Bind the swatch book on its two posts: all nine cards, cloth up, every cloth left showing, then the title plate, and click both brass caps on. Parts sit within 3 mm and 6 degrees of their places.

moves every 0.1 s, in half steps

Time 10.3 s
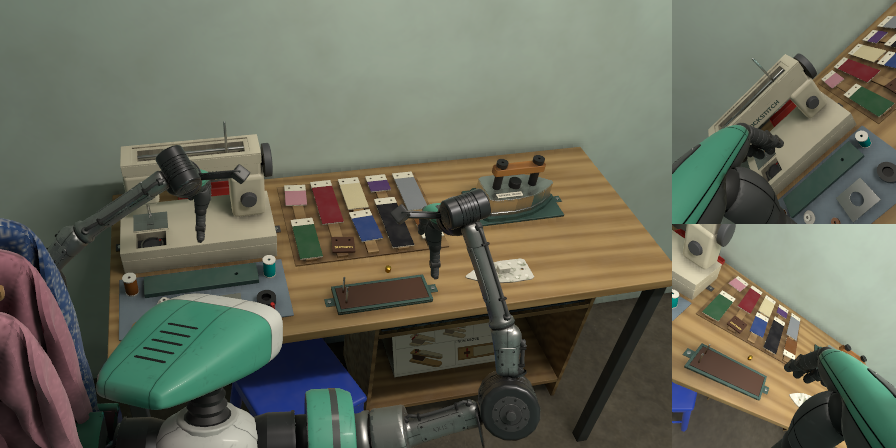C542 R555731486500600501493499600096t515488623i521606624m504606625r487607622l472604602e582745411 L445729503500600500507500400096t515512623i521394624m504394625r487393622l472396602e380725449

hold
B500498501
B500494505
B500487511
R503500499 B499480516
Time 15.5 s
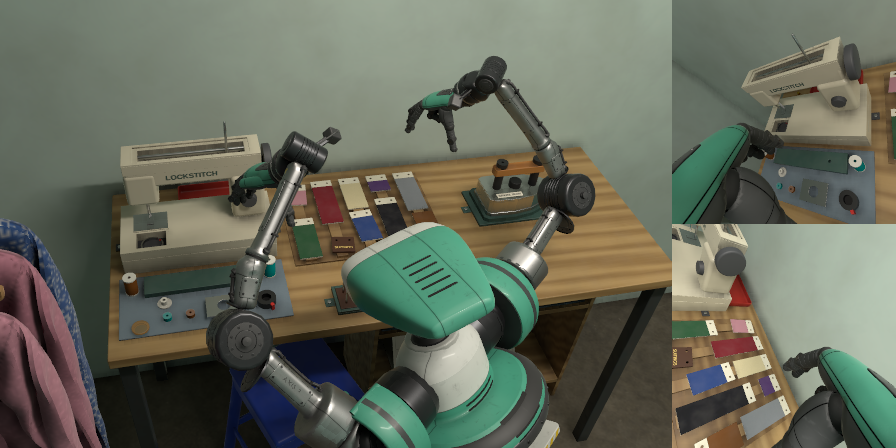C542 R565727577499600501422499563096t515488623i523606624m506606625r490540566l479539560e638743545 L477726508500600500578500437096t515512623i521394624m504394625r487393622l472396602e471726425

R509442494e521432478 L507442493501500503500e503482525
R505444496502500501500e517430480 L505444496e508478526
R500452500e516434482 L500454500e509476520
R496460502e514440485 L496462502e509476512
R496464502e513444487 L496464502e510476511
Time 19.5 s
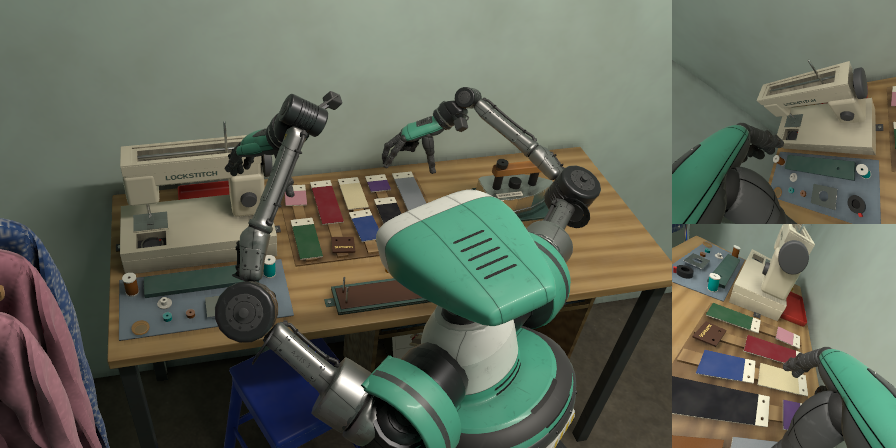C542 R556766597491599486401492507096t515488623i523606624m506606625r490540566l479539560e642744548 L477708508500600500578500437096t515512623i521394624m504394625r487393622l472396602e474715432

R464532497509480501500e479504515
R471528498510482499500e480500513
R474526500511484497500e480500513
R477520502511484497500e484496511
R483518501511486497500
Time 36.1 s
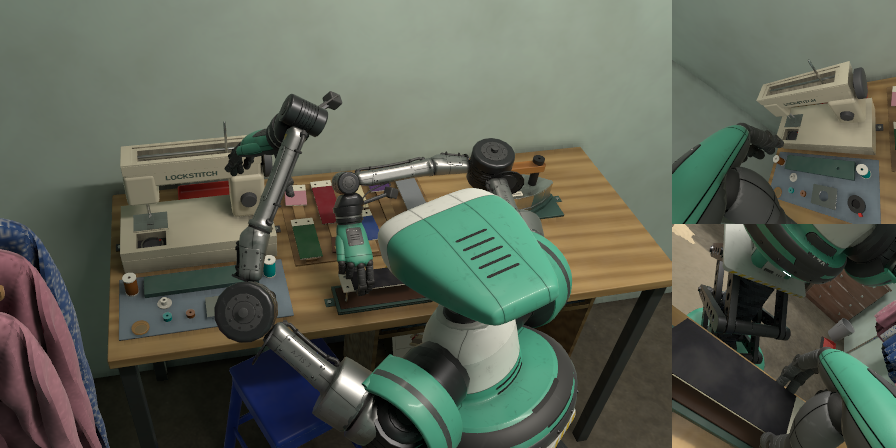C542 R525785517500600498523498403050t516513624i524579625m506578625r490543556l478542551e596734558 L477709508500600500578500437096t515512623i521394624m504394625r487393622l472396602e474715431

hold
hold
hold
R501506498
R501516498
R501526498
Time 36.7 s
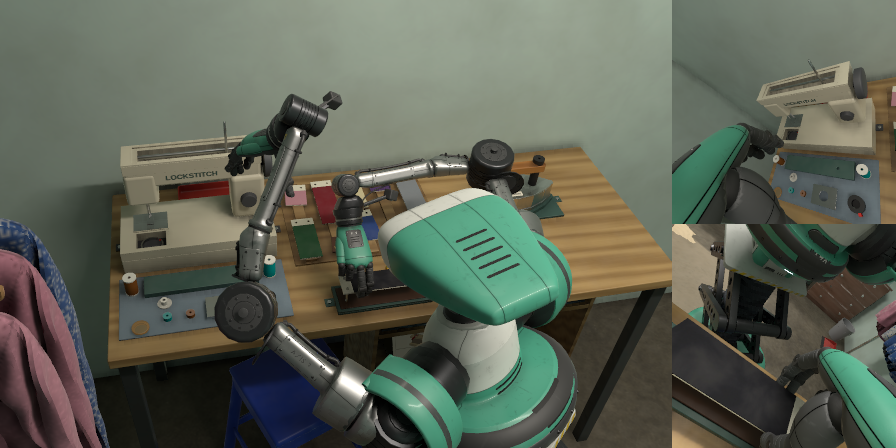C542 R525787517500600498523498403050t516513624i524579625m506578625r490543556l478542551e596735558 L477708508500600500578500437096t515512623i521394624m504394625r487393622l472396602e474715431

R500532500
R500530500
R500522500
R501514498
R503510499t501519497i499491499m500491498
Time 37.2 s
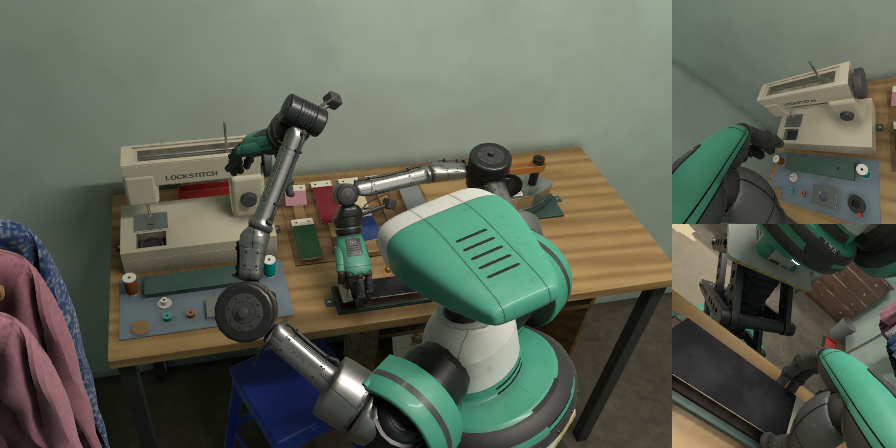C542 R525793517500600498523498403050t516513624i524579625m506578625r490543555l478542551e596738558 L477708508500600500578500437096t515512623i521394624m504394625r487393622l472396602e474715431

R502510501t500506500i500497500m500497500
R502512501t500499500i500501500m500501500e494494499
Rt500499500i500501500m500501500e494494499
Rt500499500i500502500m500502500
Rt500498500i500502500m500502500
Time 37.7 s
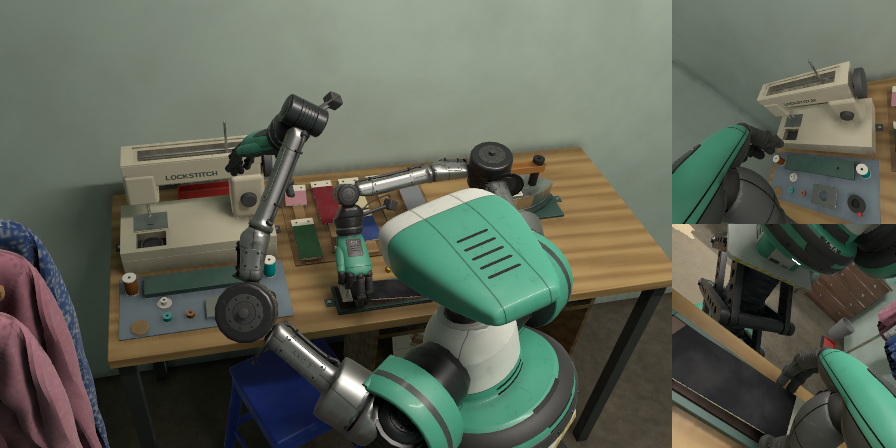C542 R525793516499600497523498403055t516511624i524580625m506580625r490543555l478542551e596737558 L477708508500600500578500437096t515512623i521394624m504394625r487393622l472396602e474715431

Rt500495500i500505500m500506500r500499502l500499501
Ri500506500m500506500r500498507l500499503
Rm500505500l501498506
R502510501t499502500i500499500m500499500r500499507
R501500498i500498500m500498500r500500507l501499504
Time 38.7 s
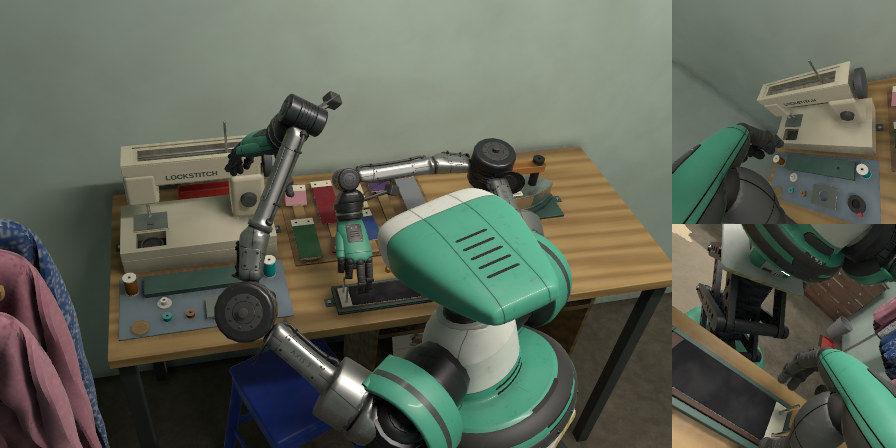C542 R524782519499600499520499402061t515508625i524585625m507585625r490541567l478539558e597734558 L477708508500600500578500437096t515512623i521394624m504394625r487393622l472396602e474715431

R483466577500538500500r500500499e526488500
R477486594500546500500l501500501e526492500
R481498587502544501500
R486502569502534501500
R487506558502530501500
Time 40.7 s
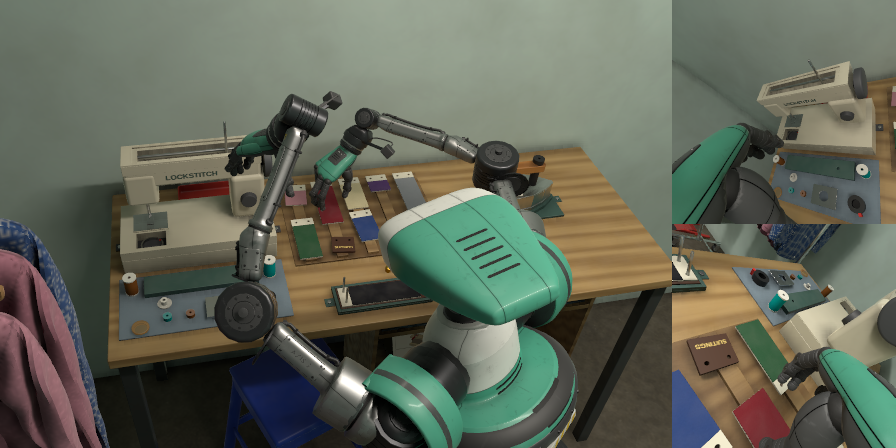C542 R509783585497600501419499441061t515508625i524585625m507585625r490541566l479539559e599736559 L477708508500600500578500437096t515512623i521394624m504394625r487393622l472396602e474715431

R489508556502528501500e479496499
R486506560502530501500
R483508569502536501500
R482510578502540501500
R485508566502534501500
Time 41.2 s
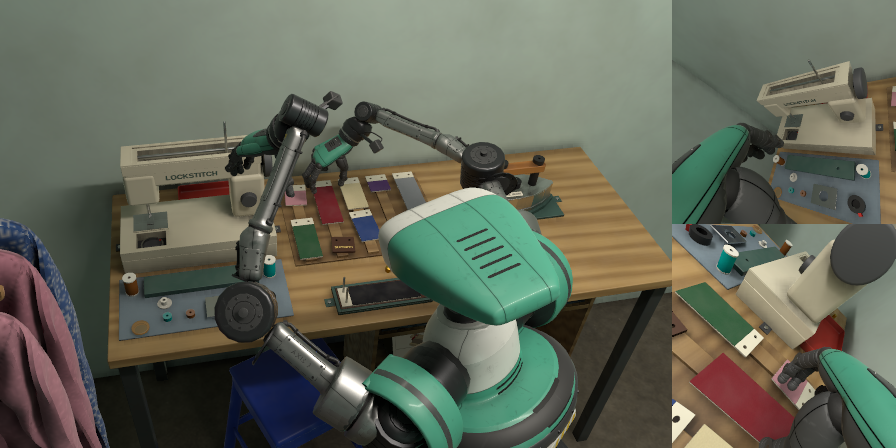C542 R505785603497600502405498468061t515508625i524585625m507585625r490541566l479539559e590737558 L477708508500600500578500437096t515512623i521394624m504394625r487393622l472396602e474715431

R490506543502522501500
R496500521502510501500
hold
R500500500
hold
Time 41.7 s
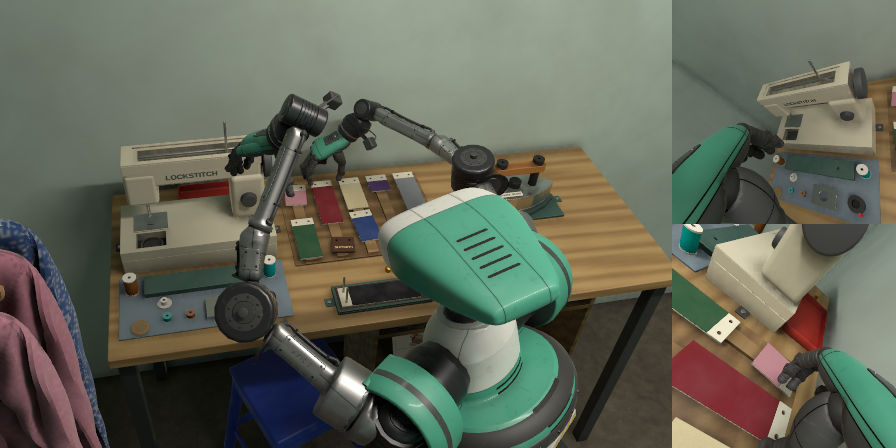C542 R504786609497600503402498478061t515508625i524585625m507585625r490541566l479539559e586738557 L477708508500600500578500437096t515512623i521394624m504394625r487393622l472396602e474715431

hold
R500508500
R501518498
R501530498
R500536500
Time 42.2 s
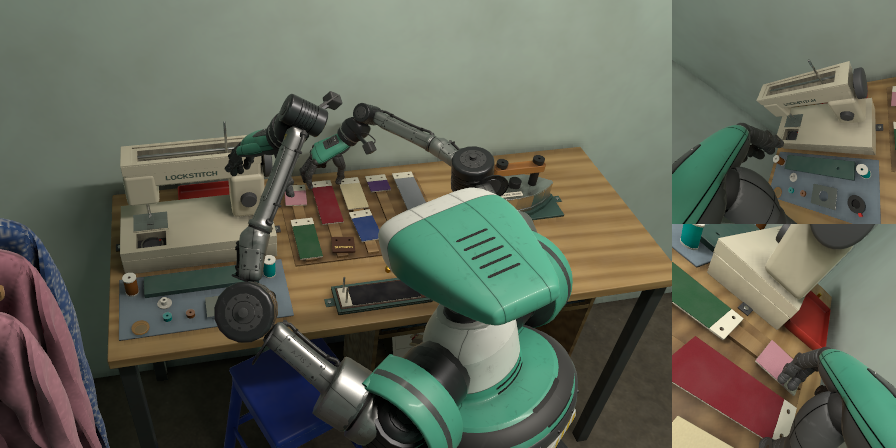C542 R504790609497600503403498478061t515508625i524585625m507585625r490541566l479539559e587740557 L477708508500600500578500437096t515512623i521394624m504394625r487393622l472396602e474715431

R500532500
R500522500
R501512498
R501506498
R500502500
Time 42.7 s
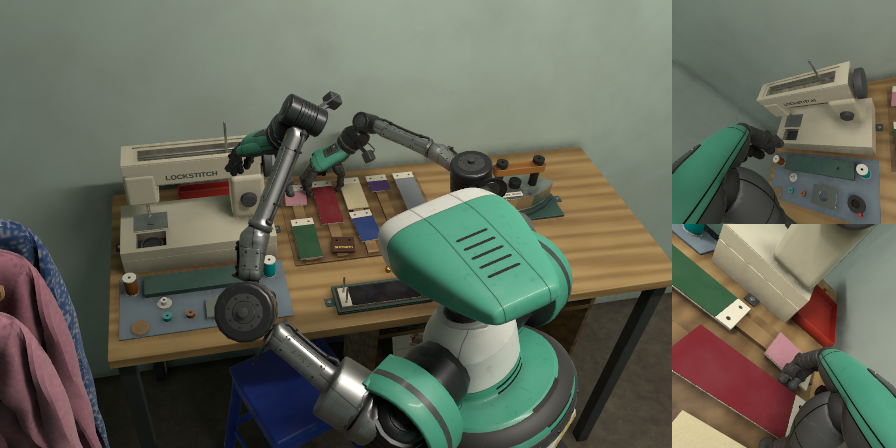C542 R504796609497600503403498478061t515508625i524585625m507585625r490541566l479539559e586742557 L477709508500600500578500437096t515512623i521394624m504394625r487393622l472396602e474715431

hold
hold
Rt500502500i500497500m500497500
Rt500508500i500492500m500492500
Rt500501500i500499500m500499500
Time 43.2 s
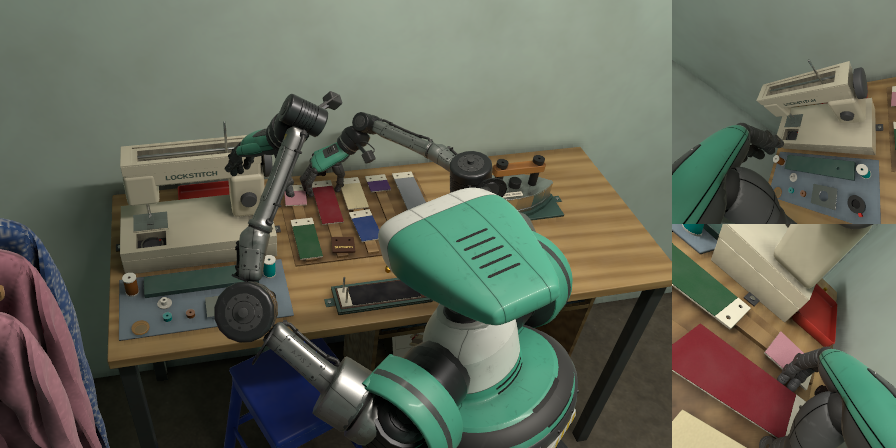C542 R504796609497600503403498478055t515511625i524581625m507581625r490541566l479539559e586743557 L477709508500600500578500437096t515512623i521394624m504394625r487393622l472396602e474715431

Rt500507500i500497500m500497500r500500499l500500499
Rt501515498i499494499m500495498r500500497l500500498
Rt501522497i499489499m499490498l500500497
Rr500500497
Rt501521497i499487499m500488498r500500497l501501498
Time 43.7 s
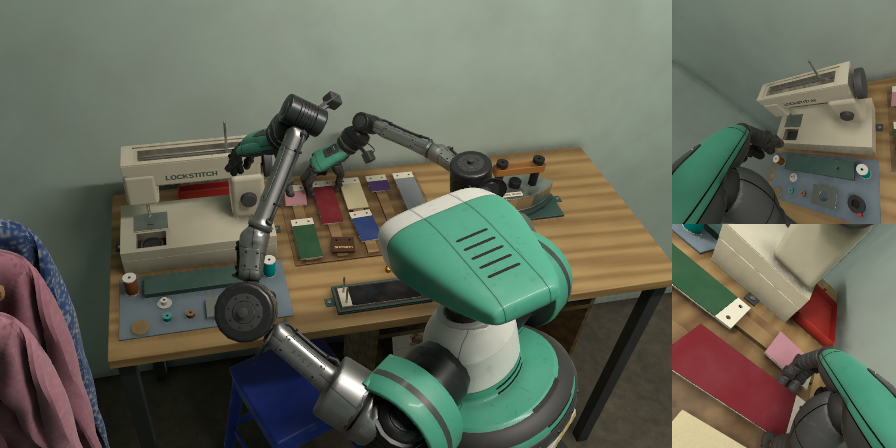C542 R504796609497600503403498478051t515514625i523580625m506580625r490540562l479539556e586743557 L477709508500600500578500437096t515512623i521394624m504394625r487393622l472396602e474715431

Rt502522496l501501498
Rr500500497l501501498
hold
Ri499489498r500501497l500500498
R501492498
R500484496
R502472485500494500500r500501498l500501498e511480502
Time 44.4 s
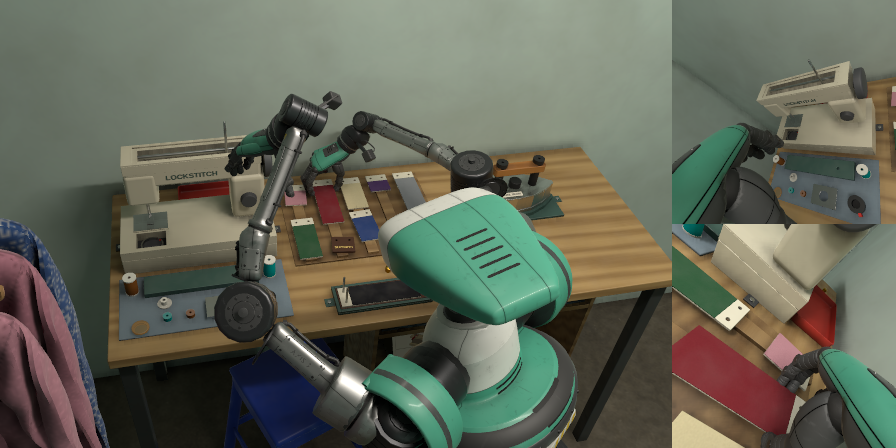C542 R504795609497600503403498478051t515514625i523579625m507579625r490541558l479540553e587742557 L477709508500600500578500437096t515512623i521394624m504394625r487393622l472396602e474715431

R505462470500486500500e522474502
R508452446500474500500e533474504
R511450425498464499500r499501499l500501500e538476503
R514446410498458499500
R516450399498452499500
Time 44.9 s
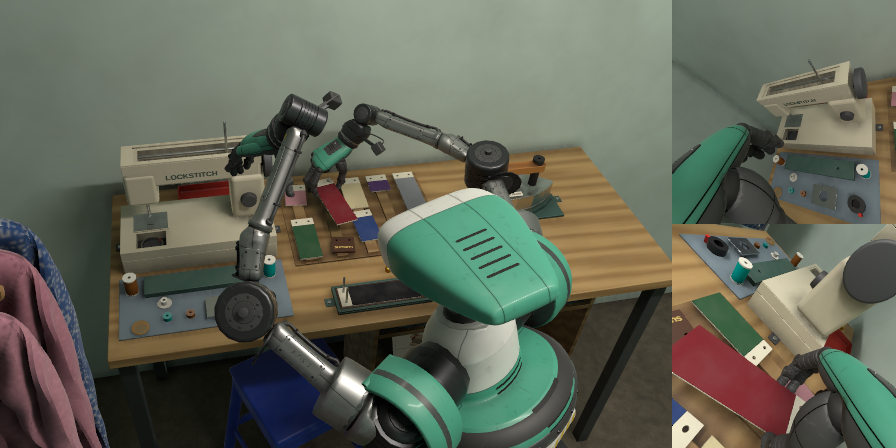C542 R506783593497600502411498454051t515514625i523579625m507579625r490543556l478542551e595735558 L477709508500600500578500437096t515512623i521394624m504394625r487393622l472396602e474715431

R517458393500450500500
R516470390498448499500
R516482387497446501500e514492500
R517492386497446501500e510492499
R518500384498446499500
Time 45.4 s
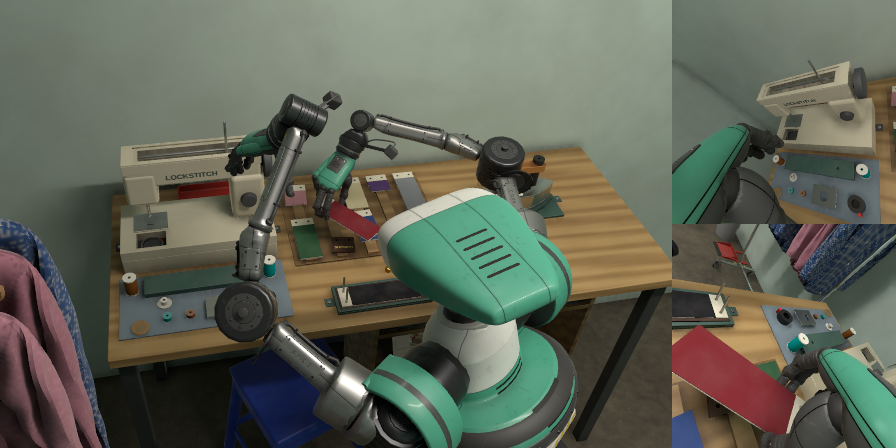C542 R510776565496600501441498419051t515514625i523579625m507579625r489543556l478542551e602733558 L477708508500600500578500437096t515512623i521394624m504394625r487393622l472396602e474715431

R516502383498444499500
R516504383498444499500
R516504383498444499500e479496499
R516502383497444501500e478494498
R517502386497446501500e464494497
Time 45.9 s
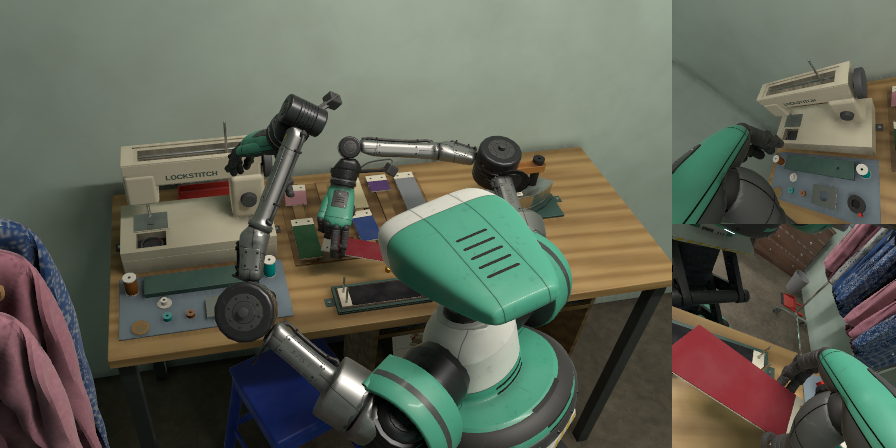C542 R515777534496600499488499401051t515514625i523579625m507579625r489543556l478542551e598732558 L477709508500600500578500437096t515512623i521394624m504394625r487393622l472396602e474715431

R514502394498450499500
R513502407498456499500
R509502433498468499500
R506502459498480499500
R504500482
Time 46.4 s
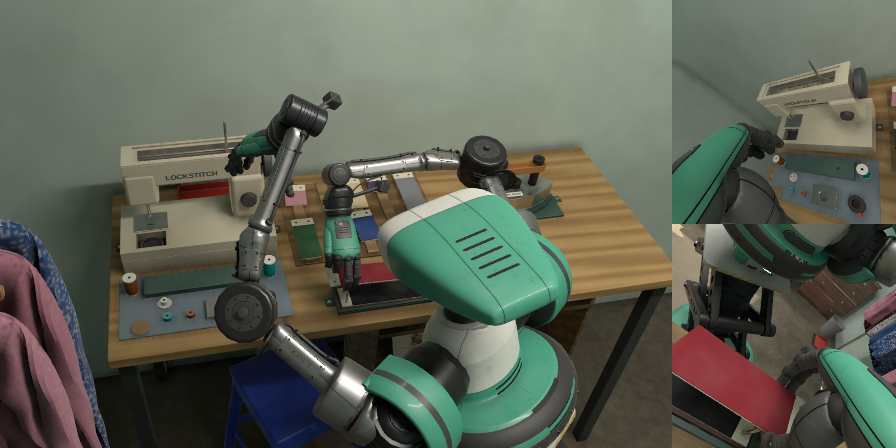C542 R517778514497600497522498402050t515514625i523579625m507579625r489543556l478542551e590732557 L477709508500600500578500437096t515512623i521394624m504394625r487393622l472396602e474715431

hold
R501498498
hold
R500500500
R507504504
R514508508
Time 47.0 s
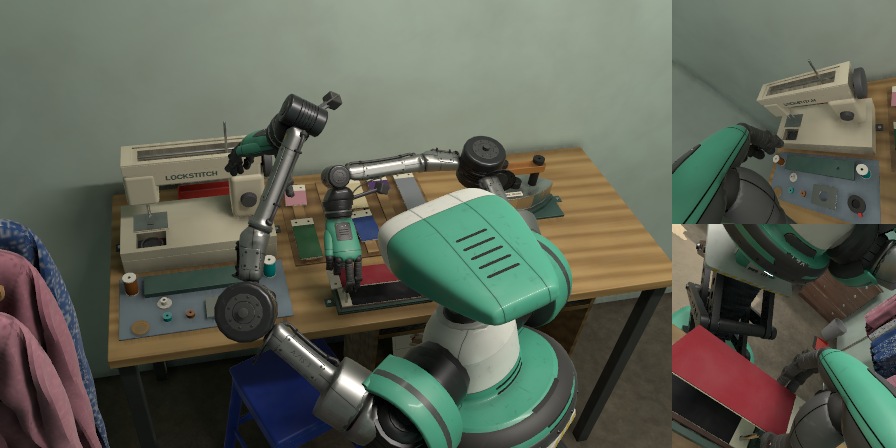C542 R518778513498600497522498403051t515514625i523579625m507579625r489543556l478542551e590732557 L477709508500600500578500437096t515512623i521394624m504394625r487393622l472396602e474715431

R525512513
R530516516503500499500e528498504
R527514514e527496502
R517508511e518502502
R510508504
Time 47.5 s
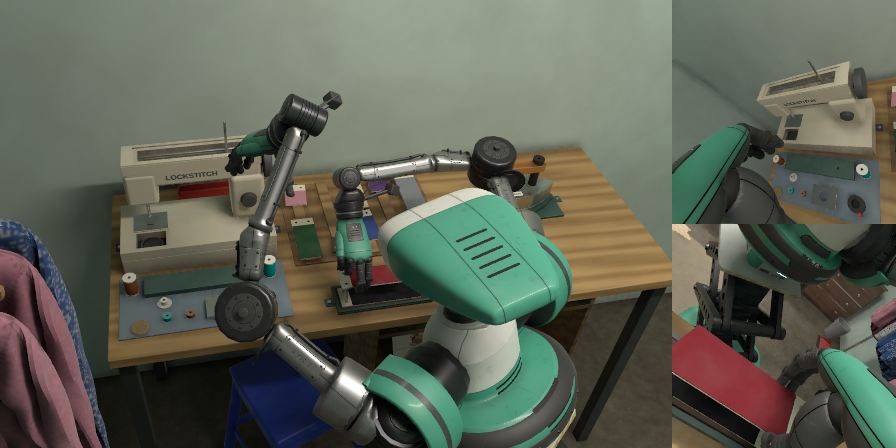C542 R524782516498600498522499403051t515514625i523579625m507579625r489543556l478542551e597733558 L477708508500600500578500437096t515512623i521394624m504394625r487393622l472396602e474715431

R503508502
R502508501
R500508500
R500508500
R500508500
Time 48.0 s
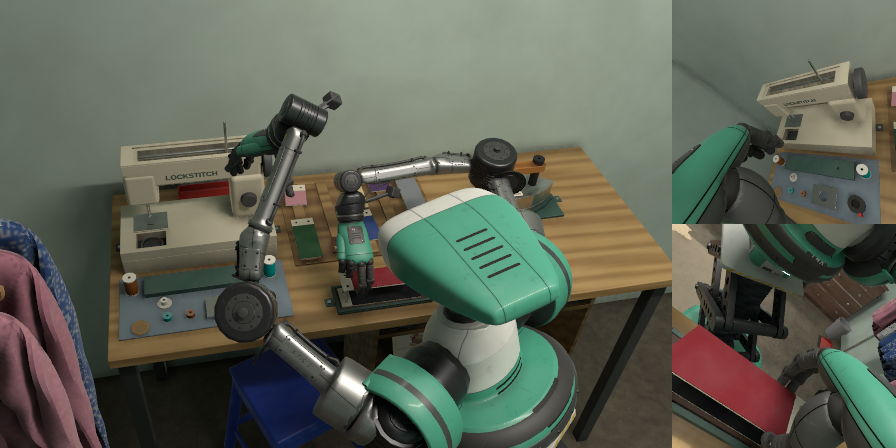C542 R525784517498600498522499403051t515514625i523579625m507579625r489543556l478542551e597734558 L477709508500600500578500437096t515512623i521394624m504394625r487393622l472396602e474715431

R500508500
R501506498
hold
hold
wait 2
R500506500
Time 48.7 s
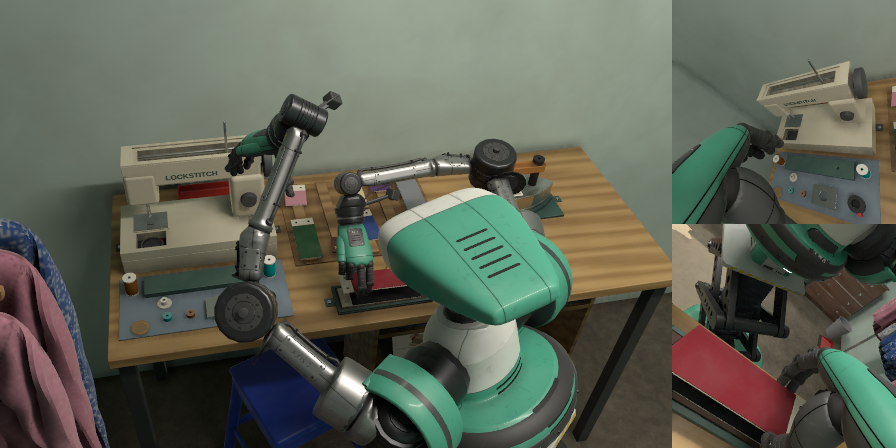C542 R525785517498600498522499403051t515514625i523579625m507579625r489543556l478542551e597735558 L477709508500600500578500437096t515512623i521394624m504394625r487393622l472396602e474715431

R500516500
R500526500
R500532500
R501530498
R501522498
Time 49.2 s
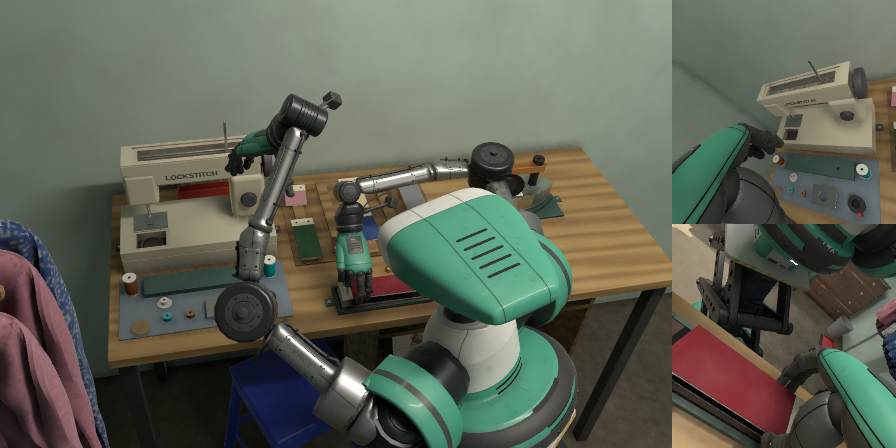C542 R525792517498600498522498403051t515514625i523579625m507579625r489543556l478542551e597737559 L477709508500600500578500437096t515512623i521394624m504394625r487393622l472396602e474715431

R501514498
R502510501t501517497i500492499m499492498
R502510501501498498500t500506500i500497500m500497500
R501512503t499500500i500501500m500501500
R502512501502500497500t500499500i500502500m500502500
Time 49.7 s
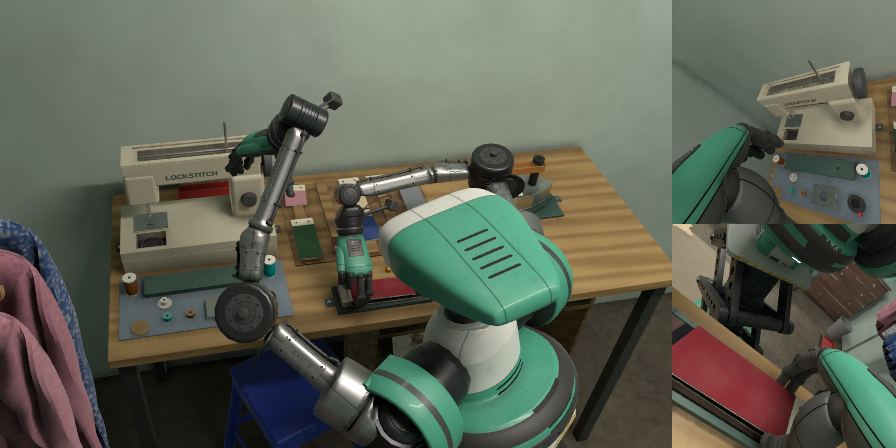C542 R524793516497600497523498403052t515512625i524580625m507579625r489542556l478542551e597738559 L477708508500600500578500437096t515512623i521394624m504394625r487393622l472396602e474715431

Rt500499500i500502500m500502500
Rt500498500i500502500m500502500
Rt500495500i500505500m500505500r500499502l500499501
Rt500495500i500505500m500506500r500498507l500500503
Ri500504500l500499504
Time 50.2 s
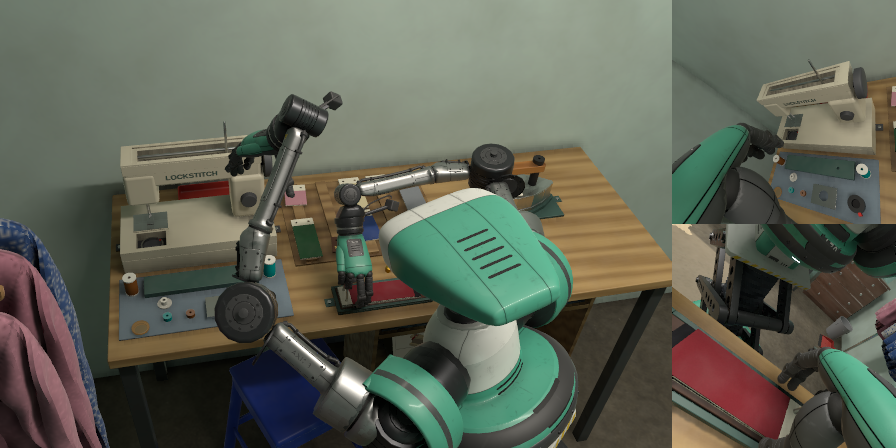C542 R524793516497600497523498403061t515508625i524585625m507584625r490541556l478541552e597738559 L477709508500600500578500437096t515512623i521394624m504394625r487393622l472396602e474715431

R502510501t500501500i499500500m499500500r500499507l501497504
R501500498i500499500m500499500r500502510l501498505e494490499
R501486498r500502510
R502462501r500502509
R503436507503502499500r501500500l501500501
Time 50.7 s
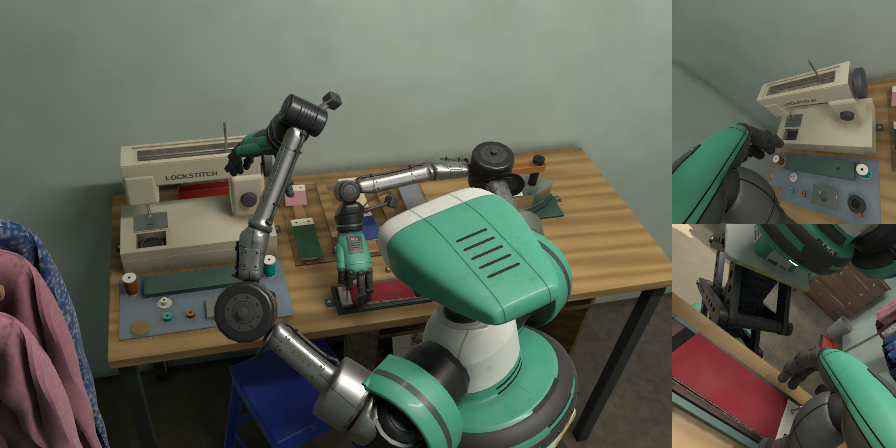C542 R525789517498600498523498403063t515508625i524586625m507586625r490541570l478539559e597736558 L476709508500600500578500437096t515512623i521394624m504394625r487393622l472396602e474715431

R509432527500512500500r500500498
R514444546500520500500r500499497l500500501e536480499
R519466557500524500500r500500498
R519486557500524500500r500500498
R519496557501522498500
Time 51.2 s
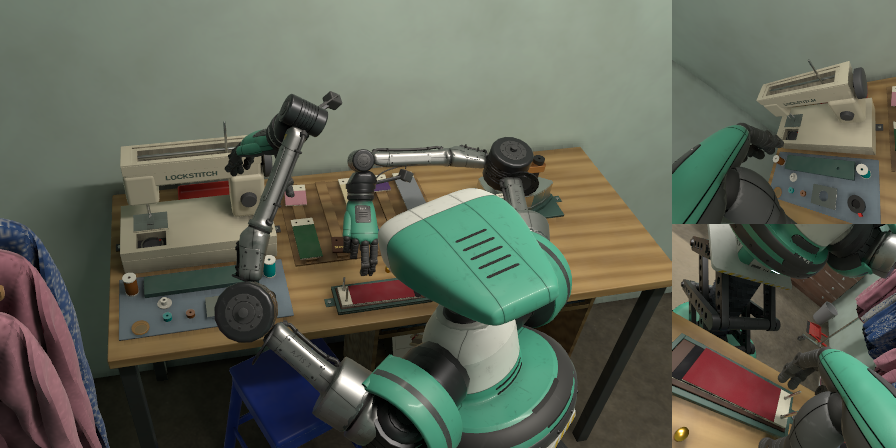C542 R528778527497600498508499400063t515508625i524586625m507586625r490540567l479539560e606733558 L477709508500600500578500437096t515512623i521394624m504394625r487393622l472396602e474715431

R519498557501522498500
R518500558500524500500
R518504558500526500500
R519504561500526500500
R520504559502524501500
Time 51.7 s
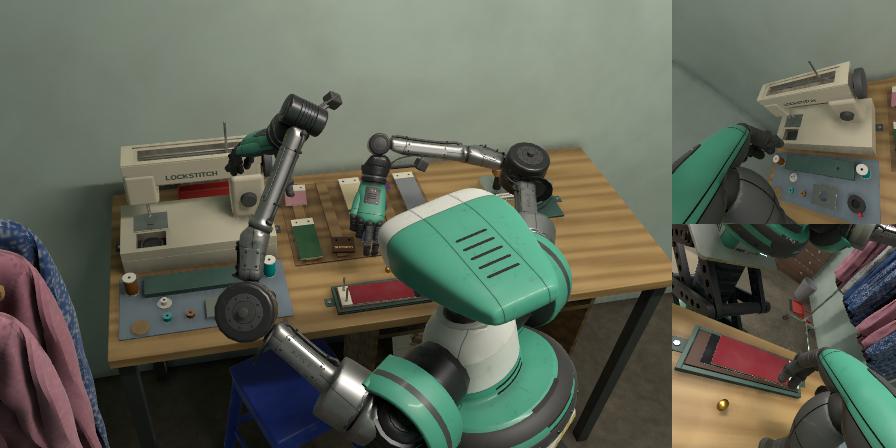C542 R533778544497600499484498401063t515508625i524586625m507586625r490540566l478539560e616736557 L477708508500600500578500437096t515512623i521394624m504394625r487393622l472396602e474715431

R520504559502524501500e529502495
R520506559500526500500e525500494
R519506561500526500500
R519506561501524498500
R520506559501524498500
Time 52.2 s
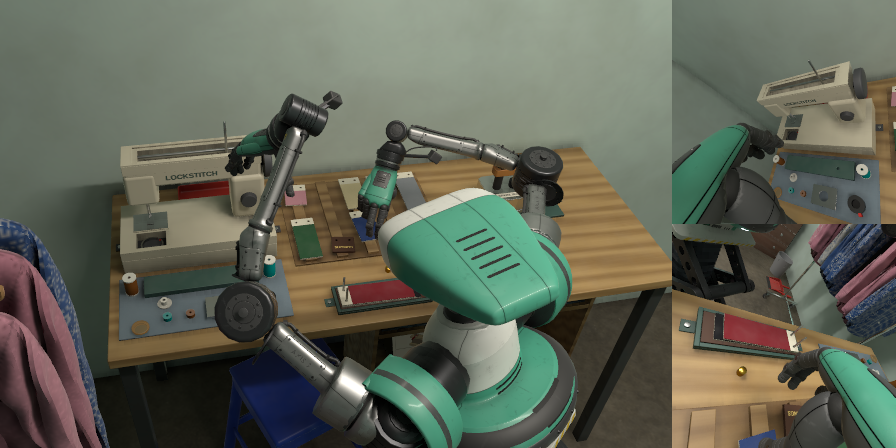C542 R538780560497600499462498408063t515508625i524586625m507586625r490540566l478539560e623737556 L477708508500600500578500437096t515512623i521394624m504394625r487393622l472396602e474715431

R520504559502524501500
R520506559502526501500
R520506559500526500500
R520506559500526500500
R519504561502524501500
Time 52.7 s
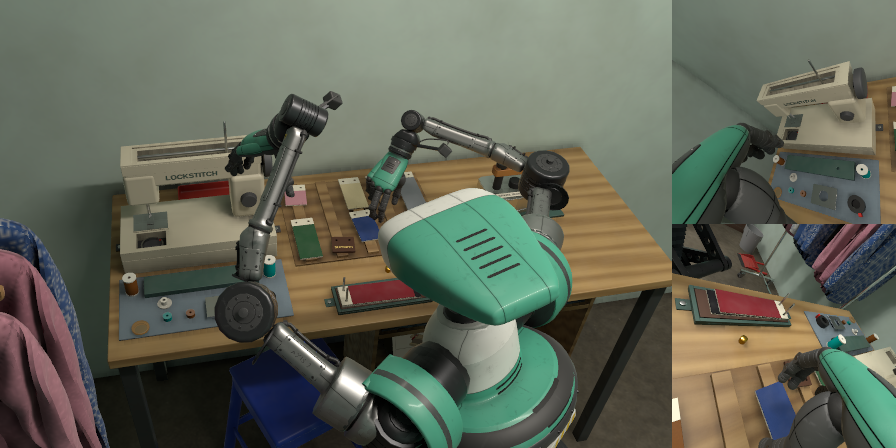C542 R543781576497600500441498419063t515508625i524586625m507586625r490540566l478539560e626739555 L477708508500600500578500437096t515512623i521394624m504394625r487393622l472396602e474715431

R519504561503524499500
R519506561501526498500
R520506559500526500500
R520506559502524501500e499496502
R520506559502524501500e496492502
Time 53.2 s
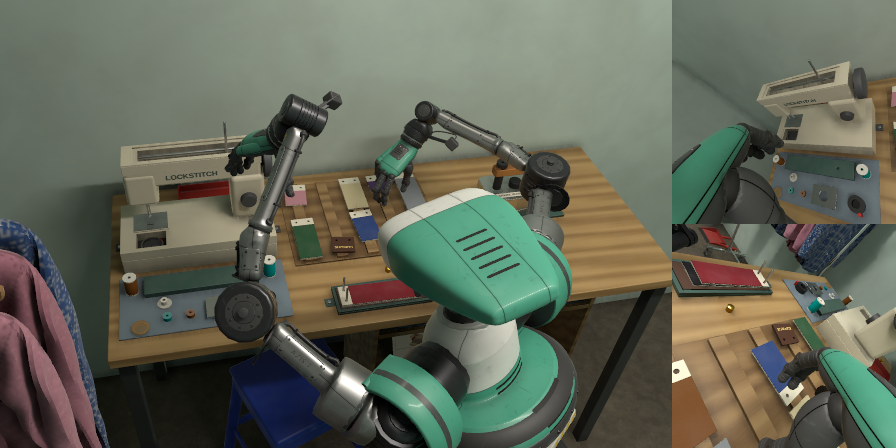C542 R548783592497600501425498434063t515508625i524586625m507586625r490540566l478539560e627740555 L477709508500600500578500437096t515512623i521394624m504394625r487393622l472396602e474715431

R520504559502526501500
R520504559500526500500
R519506561501524498500
R519506561503524499500
R520506562502526501500
